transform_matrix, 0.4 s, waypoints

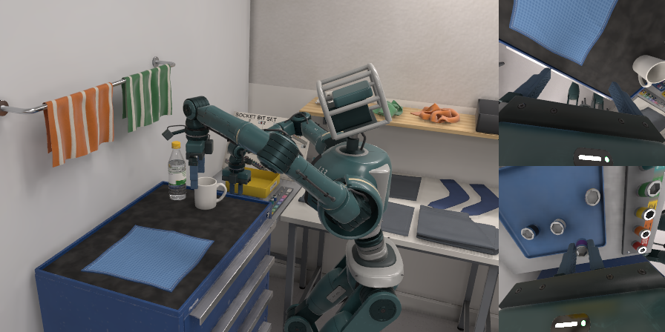R 428 -377 70, 1 1 -100, -96 29 0, 22. L 493 156 384, 0 0 -100, 0 -100 0, 110. Base. Camera 254 1513 973, 6 -93 -37, -100 -7 2
right matrix: -0.292 -0.956 0.006 0.428 -0.956 0.292 0.009 -0.377 -0.010 -0.003 -1.000 0.070; gripper: 0.022
left matrix: 1.000 0.000 0.000 0.493 0.000 -1.000 0.000 0.156 0.000 0.000 -1.000 0.384; gripper: 0.110
base: 0.000 0.000 0.000

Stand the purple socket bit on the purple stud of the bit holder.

right matrix: -0.291 -0.957 0.003 0.382 -0.957 0.291 0.009 -0.407 -0.010 0.000 -1.000 0.099; gripper: 0.000
left matrix: 1.000 0.000 0.001 0.493 0.000 -1.000 0.000 0.156 0.001 0.000 -1.000 0.384
